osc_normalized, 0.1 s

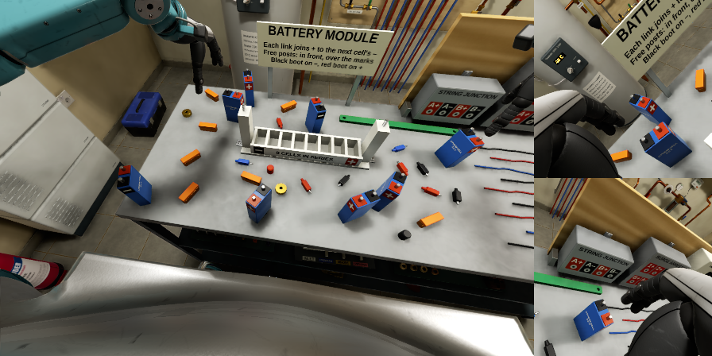R 484 -399 262, 0 0 -100, 77 -64 0, 96, tips 15 -12 123, 24 105 124, 6 106 125. L 579 218 231, 0 0 -100, -99 12 0, 96, tips 15 12 123, 24 -105 124, 6 -106 125. Base. Camera 118 9 540, 51 7 -86, 14 -99 0

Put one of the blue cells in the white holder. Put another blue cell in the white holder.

[0.014, -0.016, -0.015, 0.000, 0.000, 0.042, -1.00, 0.000, 0.000, 0.000, 0.005, -0.010, 0.004, 0.000, 0.000, 0.000, 0.020, -0.003, -0.019, 0.000, 0.000, 0.000, -1.00, 0.000, 0.000, 0.000, 0.005, 0.011, 0.004, 0.000, 0.000, 0.000, 0.000, 0.000, 0.000]
